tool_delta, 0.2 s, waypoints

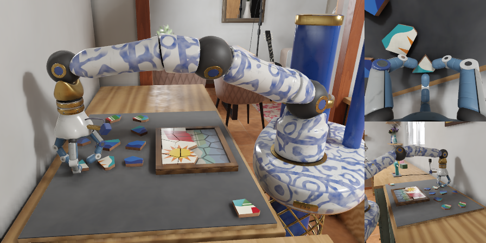R -259 388 667, 1 100 0, -77 1 -64, 32, tips 0 -26 132, 20 12 132, -20 12 132. Base. Camera 407, 0 37 93, 100 0 0

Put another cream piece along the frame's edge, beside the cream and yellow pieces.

R500500503500499500501t500501500i501501501m499501501 B500500500
